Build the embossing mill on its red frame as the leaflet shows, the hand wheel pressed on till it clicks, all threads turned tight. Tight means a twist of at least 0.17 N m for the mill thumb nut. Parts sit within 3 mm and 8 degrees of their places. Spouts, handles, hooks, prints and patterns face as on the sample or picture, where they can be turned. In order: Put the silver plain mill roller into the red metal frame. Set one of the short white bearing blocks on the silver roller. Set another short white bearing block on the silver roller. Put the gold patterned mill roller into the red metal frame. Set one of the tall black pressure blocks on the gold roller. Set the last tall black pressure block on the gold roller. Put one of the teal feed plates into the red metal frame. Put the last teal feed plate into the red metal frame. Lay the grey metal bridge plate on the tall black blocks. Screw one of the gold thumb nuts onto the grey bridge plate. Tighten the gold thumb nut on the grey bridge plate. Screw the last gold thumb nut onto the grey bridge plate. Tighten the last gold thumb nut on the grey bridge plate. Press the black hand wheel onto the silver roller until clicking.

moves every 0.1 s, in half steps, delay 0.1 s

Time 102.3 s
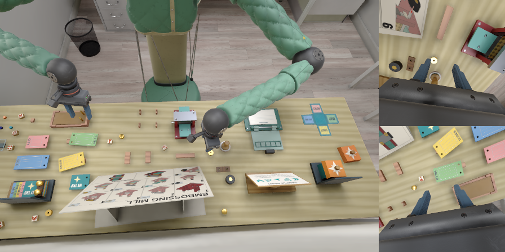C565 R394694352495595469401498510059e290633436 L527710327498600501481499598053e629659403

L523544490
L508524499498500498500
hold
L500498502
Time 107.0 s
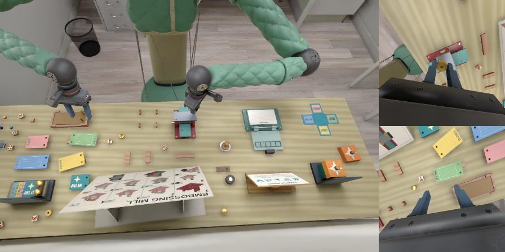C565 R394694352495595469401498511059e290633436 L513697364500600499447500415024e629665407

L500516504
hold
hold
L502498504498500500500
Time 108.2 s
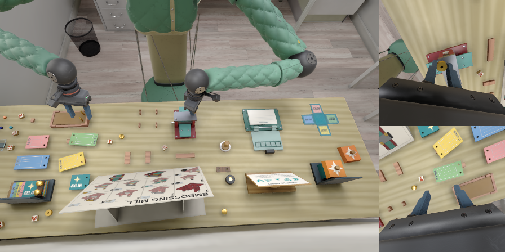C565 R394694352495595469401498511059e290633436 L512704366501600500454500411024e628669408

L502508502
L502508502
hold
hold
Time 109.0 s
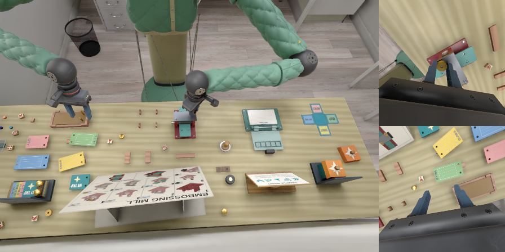C565 R394694352495595469401498511059e290633436 L512706365500600500428500431024e629668408

L502500504500602498500
L502500504500606498500
L502500504500604500500
L502500504500604500500
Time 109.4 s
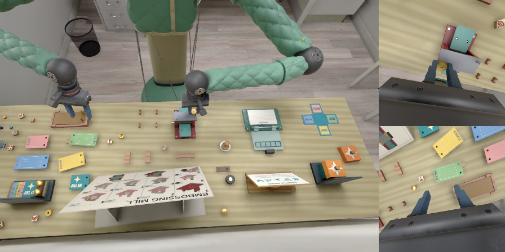C565 R394694352495595469401498511059e290633436 L512706365500600499400501502024e631661406

L502500504500602498500
L502500502500606498500e501472488
L502500502502604498500
L502500502500606498500
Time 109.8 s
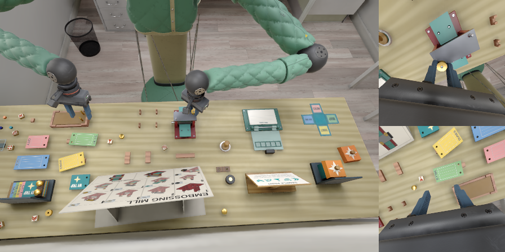C565 R394694352495595469401498511059e290633436 L512706365500600499423501564024e632656405

L502500502500604498500
L502500502500604498500
L502500502500604500500
L502500502500604500500e499476490
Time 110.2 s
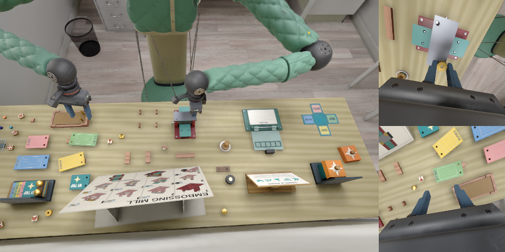C565 R394694352495595469401498511059e290633436 L512706365501600499502501600024e632651403

L502500502500604498500
L502500502500604498500
L502498502500602500500
L502498502502604500500
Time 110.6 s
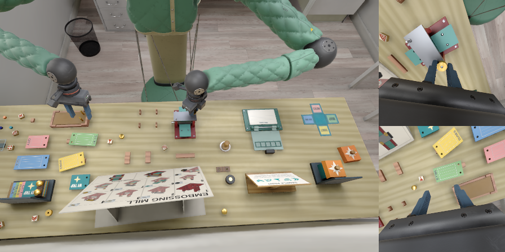C565 R394694352495595469401498511059e290633436 L512706366501600499572500569024e632646402

L502498502500606498500e497478490
L502498502500604498500
L502498502500604498500
L502498502500604498500
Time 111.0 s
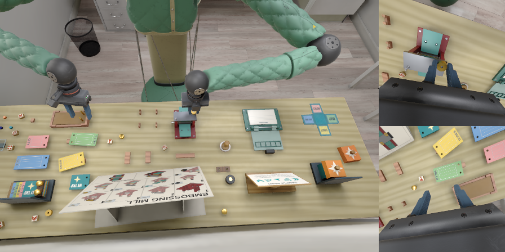C565 R394694352495595469401498511059e290633436 L512706366500600499600500498023e633641401

L502498502500604498500
L502498502500596498500e495480490
L502498502500558498500
L502498502500520498500
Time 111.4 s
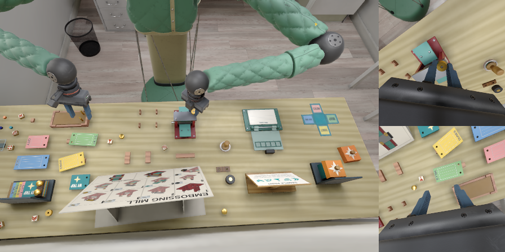C565 R394694352495595469401498511059e290633436 L512706366500600499570500429023e633637400

hold
hold
L500498502498490500510
L500498502498476500508
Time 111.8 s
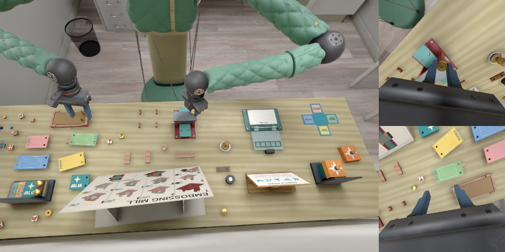C565 R394694352495595469401498511059e290633436 L512706366501600500564499423023e632637399

L500498502500450502500
L502498502500424502500
L502498502500406500500
L502498502498396500500e496518500
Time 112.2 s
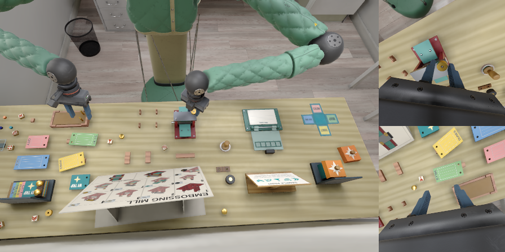C565 R394694352495595469401498511059e290633436 L512706366500600500587500450031e633639400

L502498502498392500500
L502498502500390502500
L502498502500388502500
L502498502500390500500e494520500
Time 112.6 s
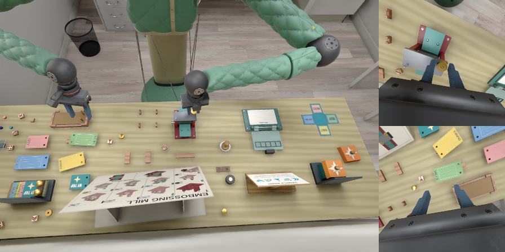C565 R394694352495595469401498511059e290633436 L512706366500600500596500527031e632643401

L502498502500392500500
L502496500498394502500
L502498502498390502500
L502498502500390500500
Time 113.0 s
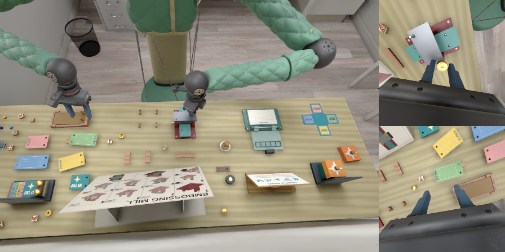C565 R394694352495595469401498511059e290633436 L512706365500600500545500589031e632648402

L502498502500392500500e494522502
L502496502498394502500
L500498502498392502500
L500498502500392500500
